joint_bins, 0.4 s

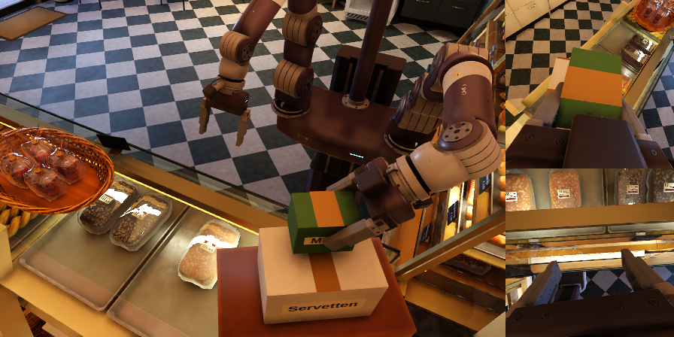R joints 14 -6 4 125 4 37 156, 389 -259 125, 33 -4 -94, 11 -99 8, 94. L joints 5 41 -13 64 -134 -70 106, 628 89 259, 38 -64 -67, -86 -51 0, 73. Torso joints 980. Camera 988 123 724, -63 -30 -72, -45 89 2

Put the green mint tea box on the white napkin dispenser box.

128 128 128 128 128 128 127 255 130 136 131 124 129 134 123 182 128
